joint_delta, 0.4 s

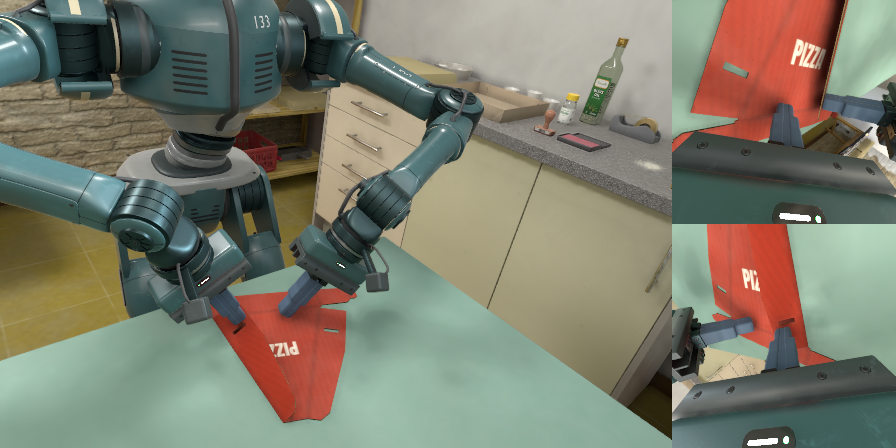R joints 83 49 -101 106 -77 53 -132, 424 -107 28, -4 50 -86, 2 -86 -50, 0. L joints 77 27 -96 91 -74 53 -141, 430 -25 15, -16 -56 -81, -22 -78 58, 0. Torso joints 377. Base. Camera 880 -305 466, -69 53 -49, 54 83 13

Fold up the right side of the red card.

R499507494527455463556501 L495494493490492497500500 B500500500
